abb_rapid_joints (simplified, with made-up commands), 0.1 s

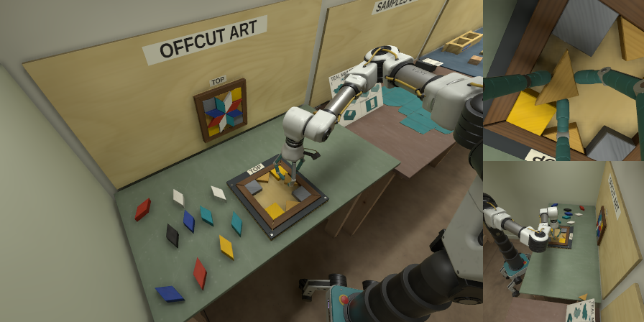R joints 75 74 -95 131 73 -78 15, 418 -318 57, 0 0 -100, 71 71 0, 29, tips 0 -22 199, 18 10 200, -18 9 199. Torso joints 432. Base. Camera 452 277 788, 17 -66 -73, -98 -20 -5
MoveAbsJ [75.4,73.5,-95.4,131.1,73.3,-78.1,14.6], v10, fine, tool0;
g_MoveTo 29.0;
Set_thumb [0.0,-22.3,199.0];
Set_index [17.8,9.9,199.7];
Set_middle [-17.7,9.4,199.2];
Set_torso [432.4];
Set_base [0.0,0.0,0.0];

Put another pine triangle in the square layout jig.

MoveAbsJ [74.5,72.8,-95.9,130.2,72.3,-77.2,14.2], v40, fine, tool0;
g_MoveTo 13.9;
Set_thumb [0.0,-17.4,197.7];
Set_index [13.4,6.5,198.2];
Set_middle [-14.4,5.7,197.8];
